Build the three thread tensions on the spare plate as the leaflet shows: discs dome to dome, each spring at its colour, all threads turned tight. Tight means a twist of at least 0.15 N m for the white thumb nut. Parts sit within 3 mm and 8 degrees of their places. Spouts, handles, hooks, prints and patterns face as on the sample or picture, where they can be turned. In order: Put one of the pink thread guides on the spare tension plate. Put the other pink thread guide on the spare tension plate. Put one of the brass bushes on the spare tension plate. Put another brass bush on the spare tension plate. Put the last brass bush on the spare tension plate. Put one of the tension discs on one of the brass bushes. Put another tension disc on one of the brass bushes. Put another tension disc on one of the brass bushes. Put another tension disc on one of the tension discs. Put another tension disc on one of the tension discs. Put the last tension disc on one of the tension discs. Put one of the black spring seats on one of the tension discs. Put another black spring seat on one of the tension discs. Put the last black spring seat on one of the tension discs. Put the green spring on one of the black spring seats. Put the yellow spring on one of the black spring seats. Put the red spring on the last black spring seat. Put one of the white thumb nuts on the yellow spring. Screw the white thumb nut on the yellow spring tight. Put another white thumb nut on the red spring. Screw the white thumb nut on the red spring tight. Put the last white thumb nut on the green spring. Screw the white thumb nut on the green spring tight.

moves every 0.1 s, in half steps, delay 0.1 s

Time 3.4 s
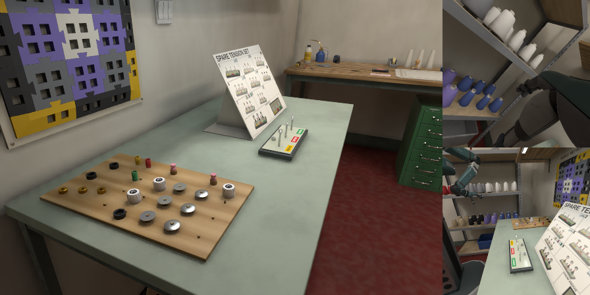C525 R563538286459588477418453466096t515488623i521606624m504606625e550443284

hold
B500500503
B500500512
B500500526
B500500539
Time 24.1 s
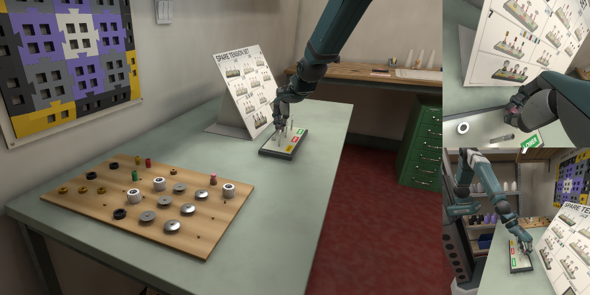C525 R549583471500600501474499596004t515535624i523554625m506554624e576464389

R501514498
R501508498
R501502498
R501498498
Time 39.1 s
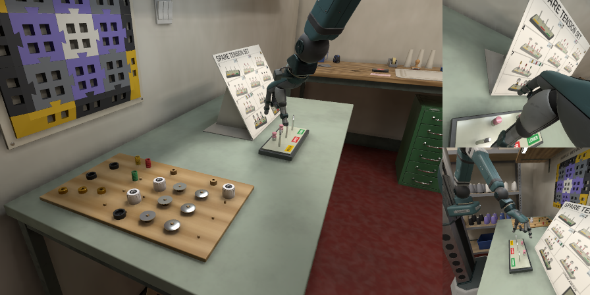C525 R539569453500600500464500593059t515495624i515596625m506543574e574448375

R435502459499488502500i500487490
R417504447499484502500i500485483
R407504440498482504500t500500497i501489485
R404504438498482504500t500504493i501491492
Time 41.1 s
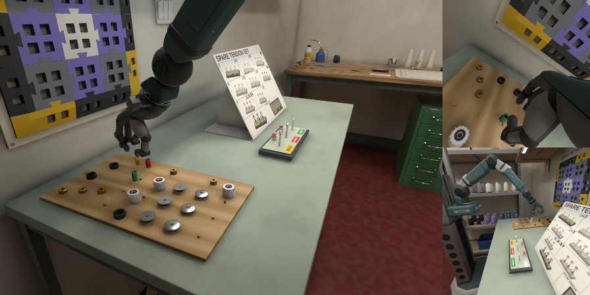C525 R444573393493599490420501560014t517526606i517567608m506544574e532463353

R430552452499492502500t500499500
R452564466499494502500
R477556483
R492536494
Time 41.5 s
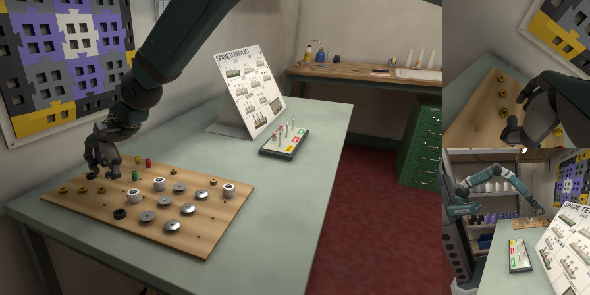C525 R434585386493599489417501556015t517526606i517568608m506544575e524475352

hold
R500504500
hold
hold
R496508503
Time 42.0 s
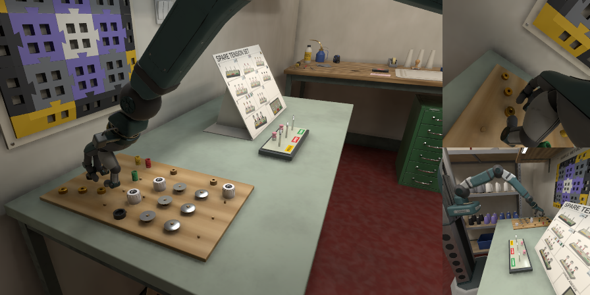C525 R433587385493599489417500556015t517525606i517568608m506544575e523476352

R493516505
R493524505
R493526505
R496524503
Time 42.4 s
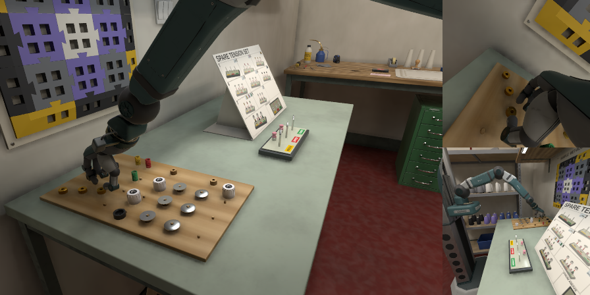C525 R432590386493599489417500556015t517525606i517568608m506544575e522481353

R497518501
hold
hold
R500504500t501505500i501495500
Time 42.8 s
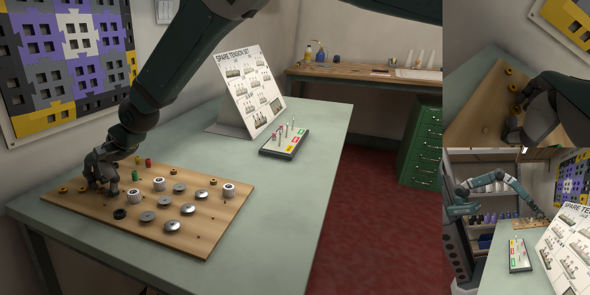C525 R432593387493599489417500556015t517525606i517568607m506544575e521482353

hold
Ri500495500
Ri500495500
hold
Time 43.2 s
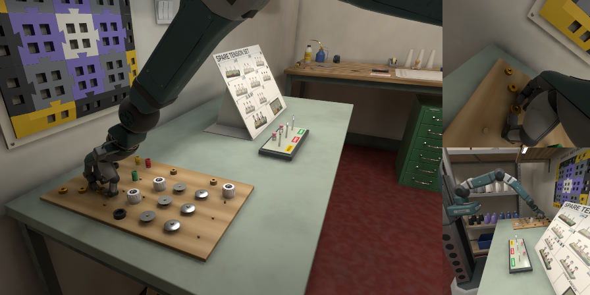C525 R432593387493599489417500556009t518529606i518563607m506544575e521483353

Rt500502500i501495500
Rt499500500i500499500m500500499
Rt500502499i500498499m500500497
hold
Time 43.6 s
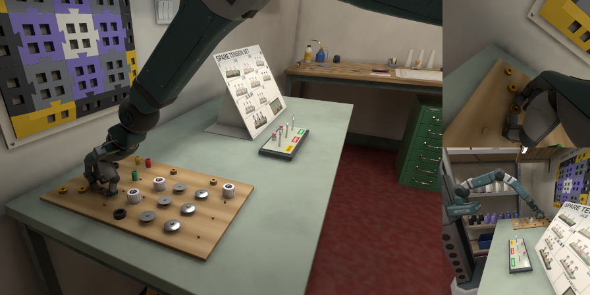C525 R431593387493599489417500556007t518530606i518561607m506544573e521483353

Rt500504499i500496499m500500497
Rt500503499m500500497
hold
Ri501496499m500500497
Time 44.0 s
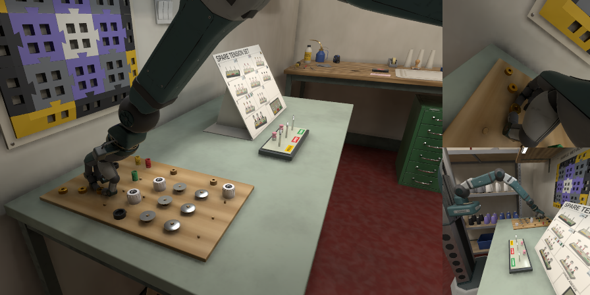C525 R431593387492599489417500556006t518531606i518561608m506544570e521483353

R501500498
R501488498m500500497
R502468501
R504434505t500500499i500497498m500501498
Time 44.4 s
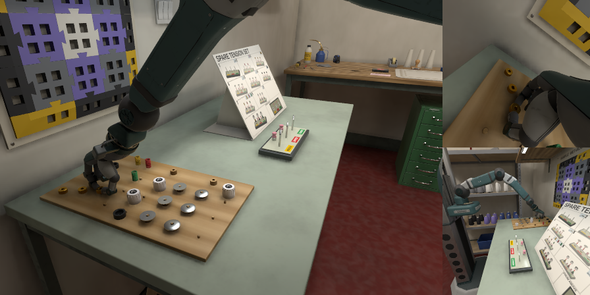C525 R432590387493599489417500556006t518532606i518561608m506544566e522480353

R513412509500502500500m500501500
R539416525498506499500m500500501
R566438541498512499500
R586468556500514500500m500499502
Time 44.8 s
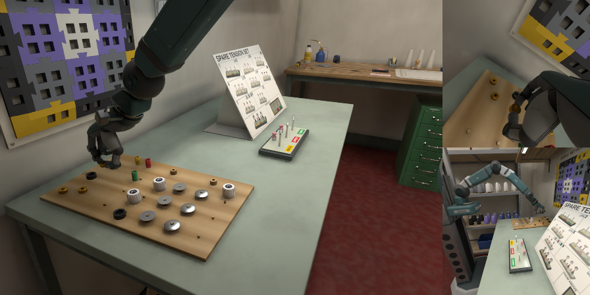C525 R439574391492599489420500560006t518531606i518561608m506544567e529466353

R592490562500516500500
R595500564499518497500
R597500564499518497500
R597500564500518500500
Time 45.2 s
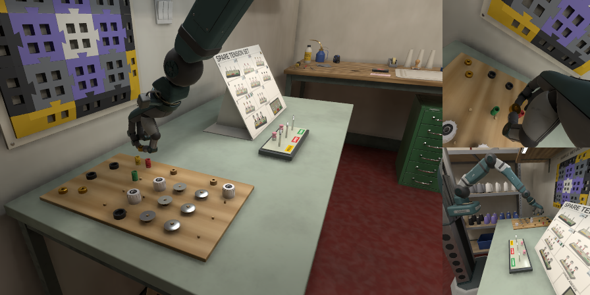C525 R459573404491599490428500569006t518531606i518561608m506543568e538459358

R597500564500520500500
R597502564500520500500
R597500564501520498500
R597500564501520498500
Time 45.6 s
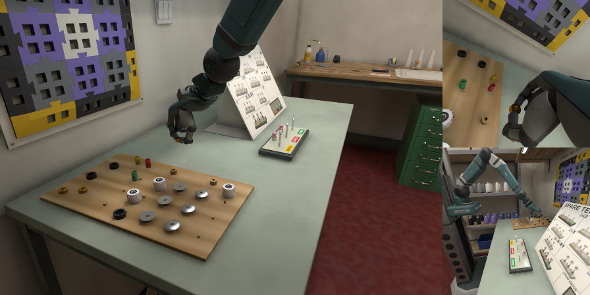C525 R479573417489599492439500579006t518531606i518561608m506543568e547454363

R599500565501522498500
R599500565500522500500
R597500564500522500500
R597500564499522497500
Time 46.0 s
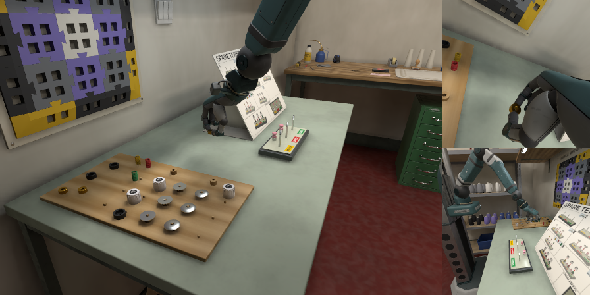C525 R498573430488599493452500588006t518531606i518561608m506543568e556452368

R599500565499522497500
R599500565500522500500
R599500565500522500500
R597500569500522500500
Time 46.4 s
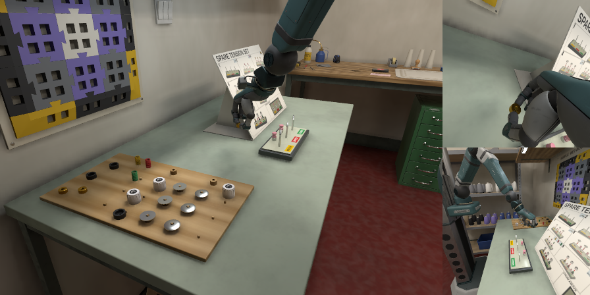C525 R518573443487599495467501594006t518531606i518561608m506543568e564451374

R596500571501522498500
R595500568501522498500
R594500570500520500500
R593500572500520500500
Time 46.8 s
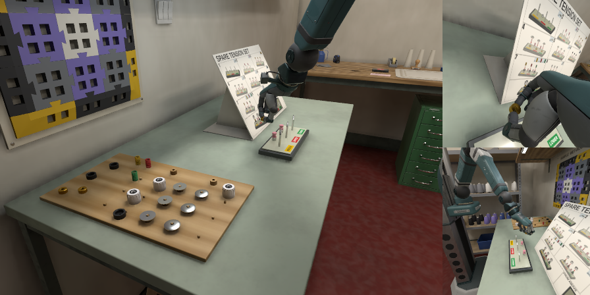C525 R537573458487599497482501598006t518531606i518561608m506543568e573453380

R593500572500520500500
R590500570503518499500
R583498566503516499500
R563502551500512500500
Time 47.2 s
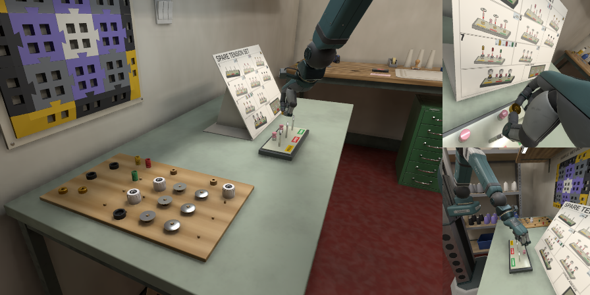C525 R555573472487599499495500600006t518531606i518561608m506543568e580457385

R541504533500508500500
R521504516
hold
hold
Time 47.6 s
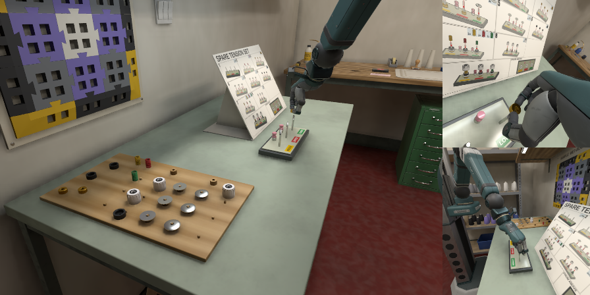C525 R560574477487599499499501600006t518531606i518561608m506543568e582459387

hold
R503506499500502500500
R504514500
R503520499
R500524500
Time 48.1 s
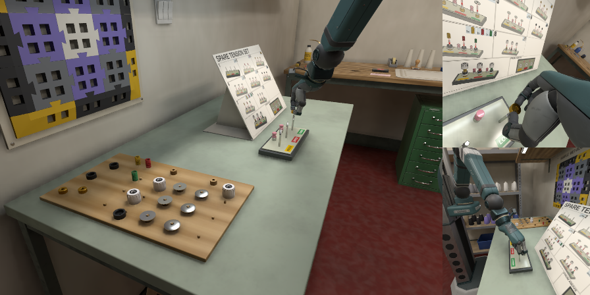C525 R561576477487599499500501600006t518531606i518561608m506543568e583461388

R500534500
R500544500
R500550500
R500546500
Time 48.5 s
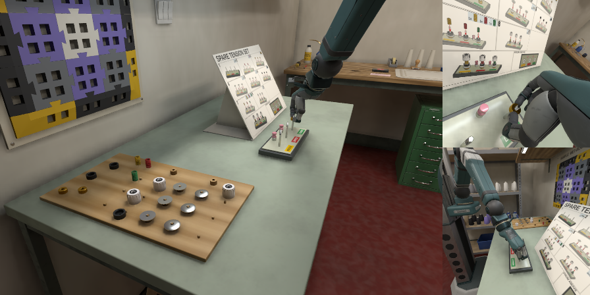C525 R561583477487599499500501600006t518531606i518561607m506543568e582466392

R500534500
R500522500t500501500
R500510500t500501500i500499500
R500504500t500499500i500501500
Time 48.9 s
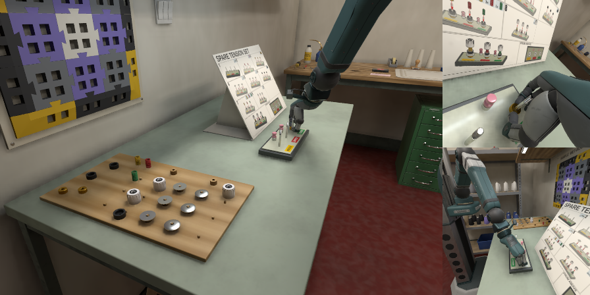C525 R561590477487599499500501600006t518531606i518561607m506543568e582469394

Rt500496500i500503500
R500502500500500500500i500503500
hold
hold
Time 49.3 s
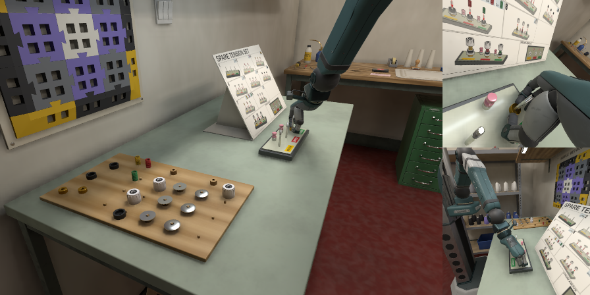C525 R561590477487599500500500600011t518528606i518563607m506543568e582470394

Ri499502500
Rt499499500
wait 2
R500484500i500500501
R500462500
R500428500t500501500i500501500m500500502
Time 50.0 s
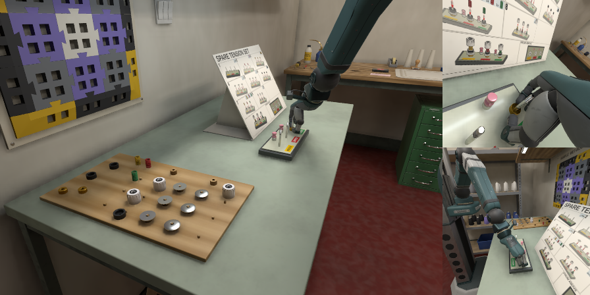C525 R561588477487599500500500600012t517527606i518565608m506543568e582467393

R494408495t500499501i500503500m500500504
R470420471500494500500m500500504
R442450447500488500500m500500504
R422478430499486502500
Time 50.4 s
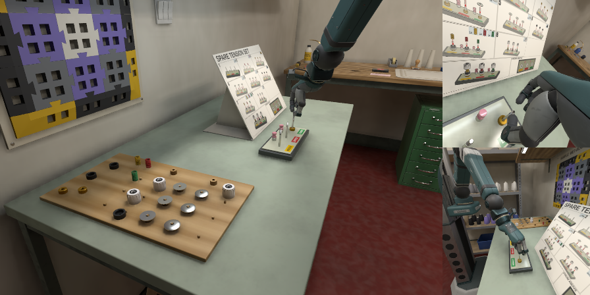C525 R557572473487599500497500600014t517526606i518568608m506543572e580455384

R413494425499484502500
R409500423499482502500
R406500426498482504500
R403502427498482504500
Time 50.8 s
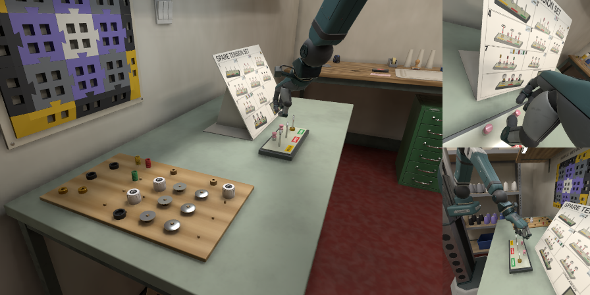C525 R540570457486599498485500599015t517526607i518568608m506543574e573451377

R402502428498482504500
R401502430498480504500
R400502432498480504500
R397502435498482504500
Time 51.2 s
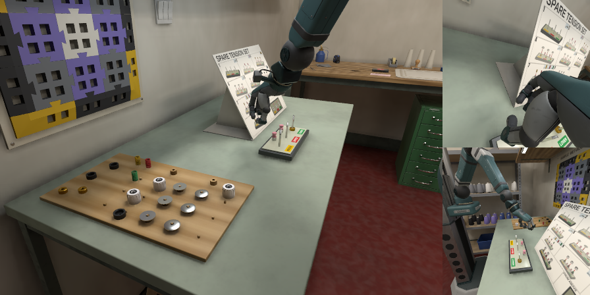C525 R520571443484599495472500596015t517526607i518568608m506543574e565449372

R396502436498482504500
R395502438500482504500
R395502438500482504500
R394504440498482504500
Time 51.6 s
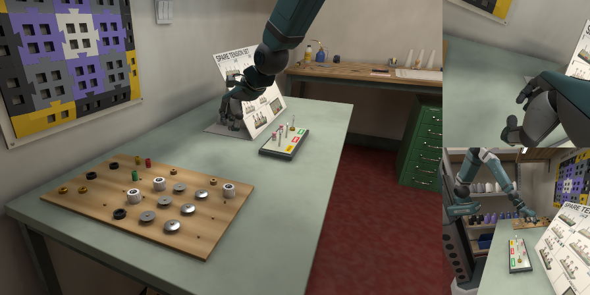C525 R499571430482598492459500591015t517526607i518568608m506543574e556451367

R394502440498482504500
R395502438498482504500
R395502438498484504500
R394504440498484504500
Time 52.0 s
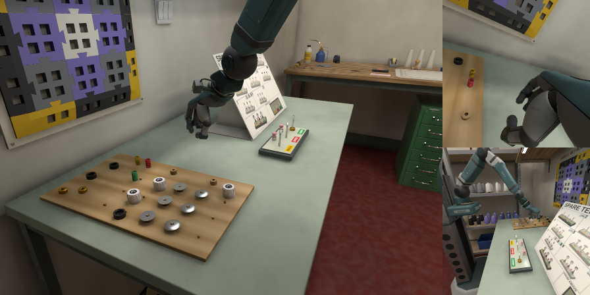C525 R477572418482598488447500585015t517526607i518568608m506543574e546454363

R396504439498484504500
R396502439498486504500
R396502439498486504500
R396504439498486504500
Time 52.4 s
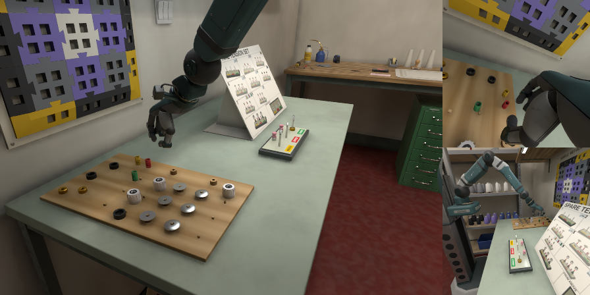C525 R456572405481597485438501579015t517526607i518568608m506543574e536461358

R396504439498486504500
R396504439498486504500
R400512441499488502500
R413538450499490502500
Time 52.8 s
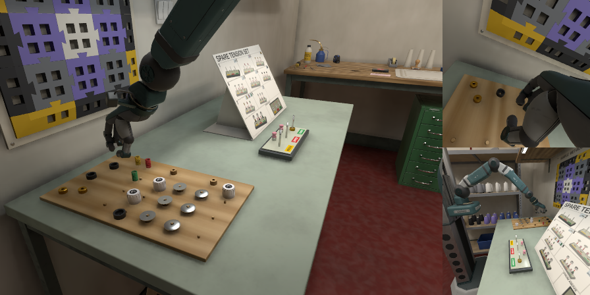C525 R434573393482597481430501572015t517526607i518568608m506543574e527470353

R433562460499492502500
R463562476
R485548490
R498524499
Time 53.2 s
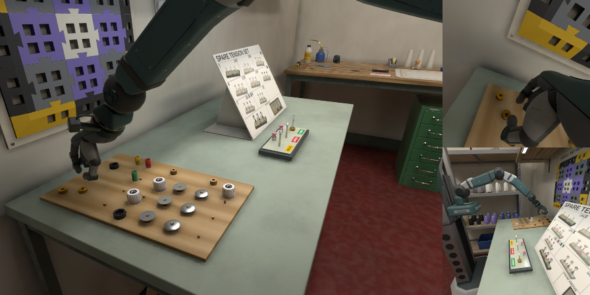C525 R422584386482596480427501568015t517526607i518568608m506543574e520483352

R500508500
hold
hold
R496508503
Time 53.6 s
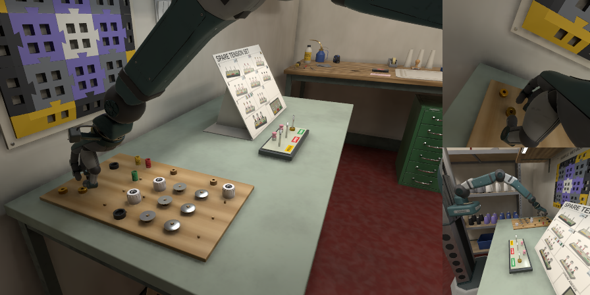C525 R422587386482596480427501568015t517526607i518568608m506543574e520484352

R491516504
R491524504500500500500
R491526504
R496524503
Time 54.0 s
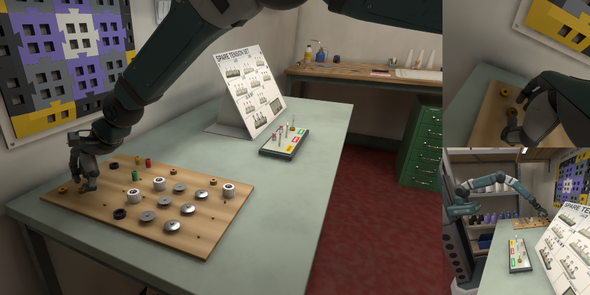C525 R421590386482596480427501568015t517526607i518568608m506543574e519489352

R499518502
R500510500
hold
hold
